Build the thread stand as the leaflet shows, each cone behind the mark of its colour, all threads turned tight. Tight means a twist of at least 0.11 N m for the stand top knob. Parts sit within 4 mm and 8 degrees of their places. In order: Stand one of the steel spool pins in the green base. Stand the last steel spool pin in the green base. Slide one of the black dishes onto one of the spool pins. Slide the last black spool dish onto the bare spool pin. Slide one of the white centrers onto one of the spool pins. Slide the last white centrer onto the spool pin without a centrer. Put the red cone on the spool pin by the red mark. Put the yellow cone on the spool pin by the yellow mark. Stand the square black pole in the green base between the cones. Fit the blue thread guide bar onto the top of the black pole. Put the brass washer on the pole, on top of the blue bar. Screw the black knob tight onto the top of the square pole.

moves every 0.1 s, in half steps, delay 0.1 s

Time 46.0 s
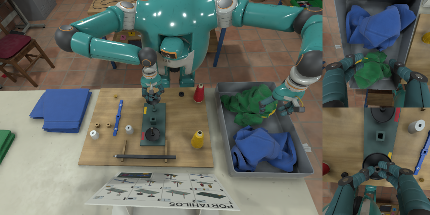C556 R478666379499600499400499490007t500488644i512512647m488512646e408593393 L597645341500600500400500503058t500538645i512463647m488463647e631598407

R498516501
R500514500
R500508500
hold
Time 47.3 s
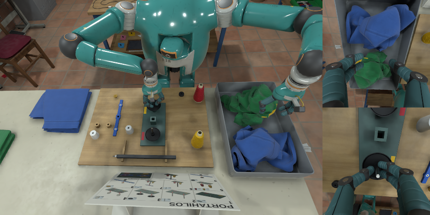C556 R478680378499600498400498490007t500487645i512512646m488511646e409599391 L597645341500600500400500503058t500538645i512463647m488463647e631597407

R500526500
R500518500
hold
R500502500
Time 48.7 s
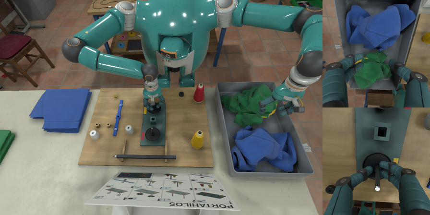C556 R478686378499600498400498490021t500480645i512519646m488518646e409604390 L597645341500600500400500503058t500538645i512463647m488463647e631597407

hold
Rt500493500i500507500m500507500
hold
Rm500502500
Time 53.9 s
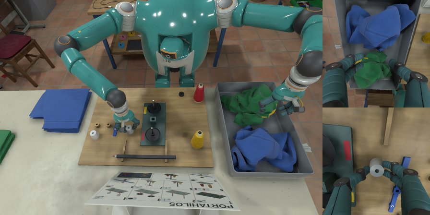C556 R446689350500600500400500490026t500478646i512522647m488521647e397606398 L597645341500600500400500503058t500538645i512463647m488463647e631598407

Rt500514495i500491497m500493497
Rt500510497i500493498m500494498
R502498499i500492498m500493498
R504478498
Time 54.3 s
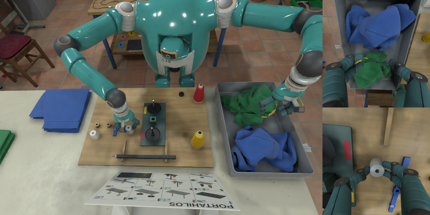C556 R446689350500600500400500490024t500480645i512521646m488521646e397606398 L597646341500600500400500503058t500538645i512463647m488463647e631598407

R511458495
R534452482500496500500
R557456471500494500500
R568450466500492500500
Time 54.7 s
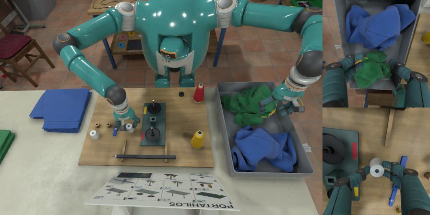C556 R450682349500600500401500489024t500479645i512521647m488520646e399603397 L597645341500600500400500503058t500538645i512463647m488463647e631598407

R566438467500492500500
R549422477500492500500
R535414490500492500500
R547432496500492500500e536464488
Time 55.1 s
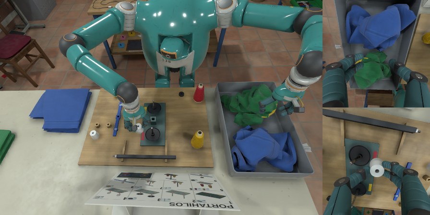C556 R463669342500600500401500483024t500479645i512521647m488520646e409599391 L597646341500600500400500503058t500538645i512463647m488463647e631598407

R567464498500492500500
R563496498500494500500
R541516499
R519514498500498500500
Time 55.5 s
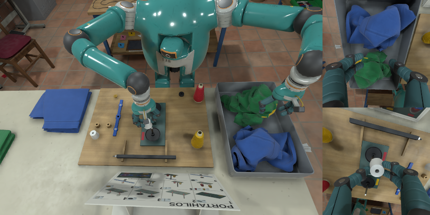C556 R475660341500600500402500478024t500479645i512521647m488520646e418595387 L597646341500600500400500503058t500538645i512463647m488463647e631597407

hold
hold
hold
R500508500
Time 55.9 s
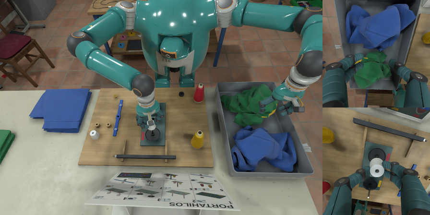C556 R477662341500600500403500477024t500479645i512521647m488520646e420596386 L597645341500600500400500503058t500538645i512463647m488463647e631597407

R500516500498500501500
R500516500
R500514500
R500514500
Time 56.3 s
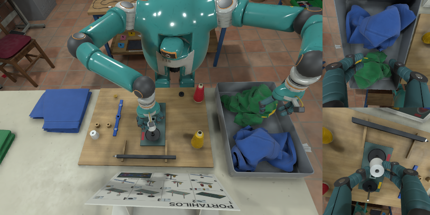C556 R477665341499600499403499477024t500479645i512521647m488520646e420597386 L597645341500600500400500503058t500538645i512463647m488463647e631597407

R500514500
R500508500
hold
R500500500
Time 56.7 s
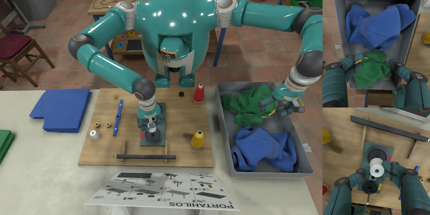C556 R477667341499600499403499477024t500479645i512521647m488520646e420598386 L597645341500600500400500503058t500538645i512463647m488463647e631597407

hold
R500504500
R498522501
R496542502
R496548502
R497542499
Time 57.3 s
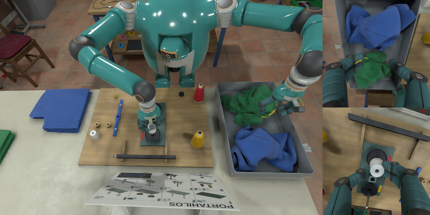C556 R477672341499600500403499477024t500479645i512521647m488520646e420600385 L597645341500600500400500503058t500538645i512463647m488463647e631597407

R500532500
R500522500
R500510500
hold
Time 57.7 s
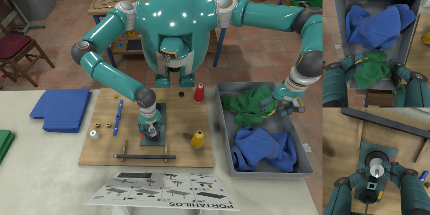C556 R476679341499600499403499477024t500479645i512521647m488520646e420604385 L597645341500600500400500503058t500538645i512463647m488463647e631597407

hold
R500500500t500507498i500494499m500495499
Rt500502499i500498499m500498499
Rt500499500i500501500m500501500
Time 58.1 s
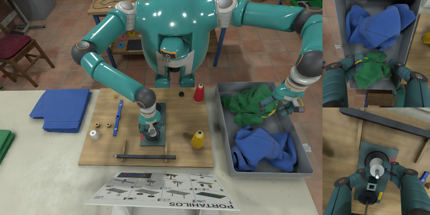C556 R476679341499600499403499477025t500479646i512521647m488521646e420605385 L597645341500600500400500503058t500538645i512463647m488463647e631597407

Rt500498500i500502500m500502500
Rt500497500i500503500m500503500
Rt500496500i500504500m500504500
Rt500488500i500511500m500512500
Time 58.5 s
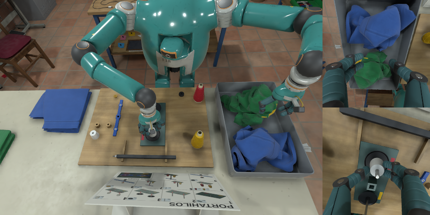C556 R476679341499600499403499477030t500476646i512523647m488523646e420605385 L597645341500600500400500503058t500538645i512463647m488463647e631597407

Rt500488500i500511500
hold
Rm500504500
Rt500499500
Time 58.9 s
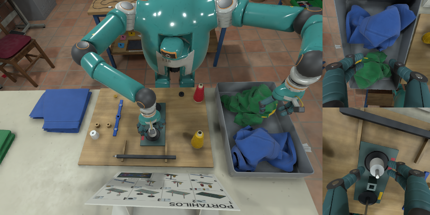C556 R476679341499600499403499477054t500464646i512535647m488535647e420605385 L597646341500600500400500503058t500538645i512463647m488463647e631597407

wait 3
R500496500
R500476500
R500454500
R498442501
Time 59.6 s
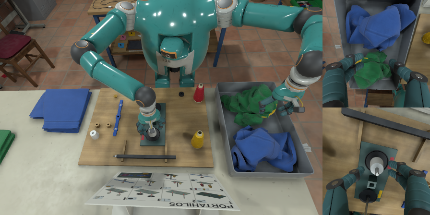C556 R476676341499600499403499477054t500464646i512535647m488535647e420604385 L597646341500600500400500503058t500538645i512463647m488463647e631598407

R494444501
R470456501500502500500
R441468501500504500500e460476523
R415482502502508499500e444482532
